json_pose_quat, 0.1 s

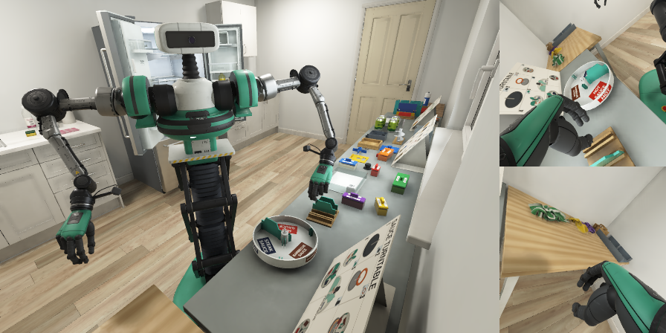R 349 -405 136, 18 -2 -98, 97 -17 18, 29, tips 15 25 124, 23 69 125, 7 69 126, -10 40 66, -22 39 60. L 275 431 126, 1 0 -100, -62 78 -1, 22, tips 15 -28 125, 24 -65 126, 6 -65 126, -10 -40 66, -22 -39 59. Base. Camera 1007 -52 674, -87 24 -43, 28 96 -4
{"right": {"position": [0.349, -0.405, 0.136], "rotation": [0.067, 0.764, 0.639, 0.060], "gripper": 0.029, "thumb": [0.015, 0.025, 0.124], "index": [0.023, 0.069, 0.125], "middle": [0.007, 0.069, 0.126], "ring": [-0.010, 0.040, 0.066], "little": [-0.022, 0.039, 0.060]}, "left": {"position": [0.275, 0.431, 0.126], "rotation": [0.008, -0.329, 0.944, 0.000], "gripper": 0.022, "thumb": [0.015, -0.028, 0.125], "index": [0.024, -0.065, 0.126], "middle": [0.006, -0.065, 0.126], "ring": [-0.010, -0.040, 0.066], "little": [-0.022, -0.039, 0.059]}, "base": [0.000, 0.000, 0.000]}

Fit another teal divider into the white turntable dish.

{"right": {"position": [0.350, -0.405, 0.136], "middle": [0.007, 0.069, 0.125], "little": [-0.021, 0.039, 0.059]}, "left": {"position": [0.266, 0.468, 0.121], "rotation": [0.004, -0.341, 0.940, 0.005], "middle": [0.006, -0.066, 0.126], "ring": [-0.009, -0.040, 0.066]}}
